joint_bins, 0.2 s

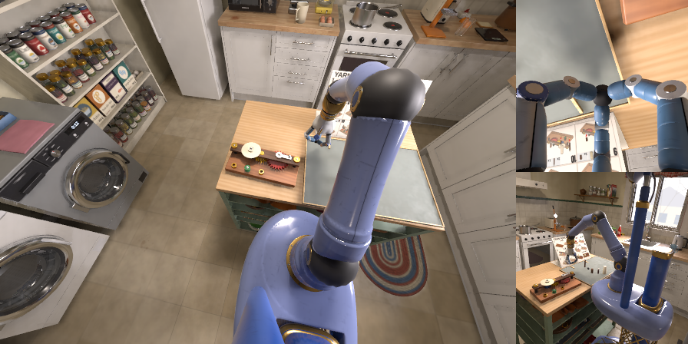R joints -1 34 -3 95 2 51 -42, 555 -9 103, 1 0 -100, 77 63 1, 16, tips 0 -15 132, 15 7 132, -14 8 131. Torso joints 585. Base. Camera 5 163 712, 49 9 -87, 18 -98 0

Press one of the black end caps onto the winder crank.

114 113 134 148 124 123 135 2 128 128 128 128 128 128 128 128 128 128 128 128 128
